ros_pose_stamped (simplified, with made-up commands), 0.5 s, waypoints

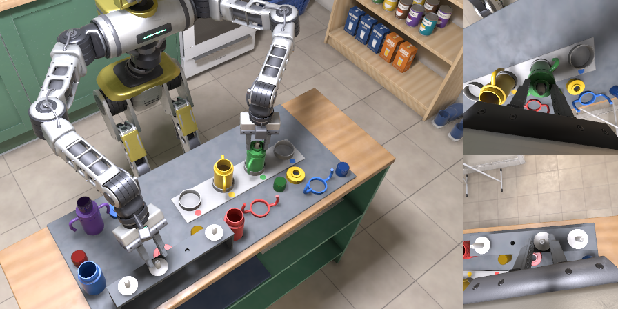R 669 -332 164, 45 7 -89, 14 -99 -1, 31. L 508 104 129, 1 -1 -100, 56 83 0, 42. Base. Camera 1140 -494 1185, -48 38 -79, 58 81 4
right_pose: {position: {x: 0.6687, y: -0.3324, z: 0.1643}, orientation: {x: -0.970, y: -0.066, z: -0.234, w: 0.019}}
right_gripper: {position: 0.0306}
left_pose: {position: {x: 0.5079, y: 0.1041, z: 0.1286}, orientation: {x: 0.291, y: 0.957, z: 0.000, w: 0.008}}
left_gripper: {position: 0.0419}
base: {forward: 0.0000, left: 0.0000, turn_left: 0.000}

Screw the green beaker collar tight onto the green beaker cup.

right_pose: {position: {x: 0.6728, y: -0.3323, z: 0.1604}, orientation: {x: -0.970, y: -0.066, z: -0.232, w: 0.019}}
left_pose: {position: {x: 0.5075, y: 0.1059, z: 0.1026}, orientation: {x: 0.302, y: 0.953, z: 0.003, w: 0.001}}
left_gripper: {position: 0.0418}
base: {forward: -0.0001, left: 0.0000, turn_left: 0.000}
